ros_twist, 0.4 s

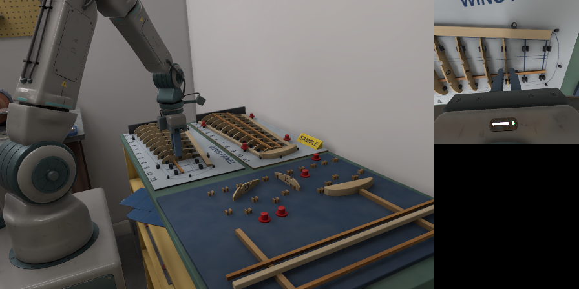R 396 265 37, 0 -1 -100, -1 -100 1, 13. Base. Camera 161 -663 387, 34 88 -34, 92 -39 -7

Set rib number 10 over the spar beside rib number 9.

twist: {linear: {x: 0.039, y: -0.149, z: 0.102}, angular: {x: 0.00, y: 0.00, z: 0.26}}
gripper: {position: 0.013}
cmd_vel: {linear: {x: 0.000, y: 0.000}, angular: {z: 0.000}}
